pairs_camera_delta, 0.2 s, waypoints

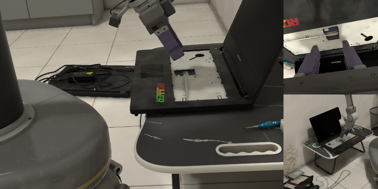R 80 -106 893, 54 76 36, 3 -44 90, 50. Camera 636, -8 -90 -44

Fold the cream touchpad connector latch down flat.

position x=-9 y=-25 z=-11 rotation rx=-0.1 ry=+0.1 rz=+0.1 grip=+30
